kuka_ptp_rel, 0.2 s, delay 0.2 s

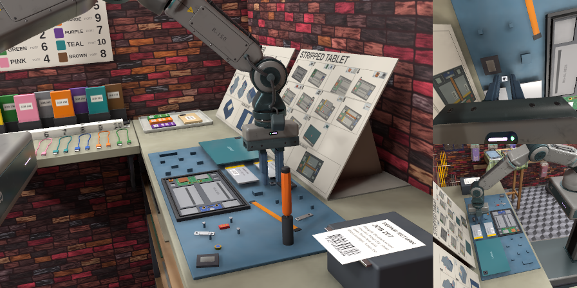R joints -22 63 -24 77 30 47 81, 668 89 23, 0 0 -100, -100 4 0, 20. Torso joints 571. Base. Camera 406 -747 359, 17 95 -28, 98 -19 -8

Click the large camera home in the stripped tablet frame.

GRIP(16.0)
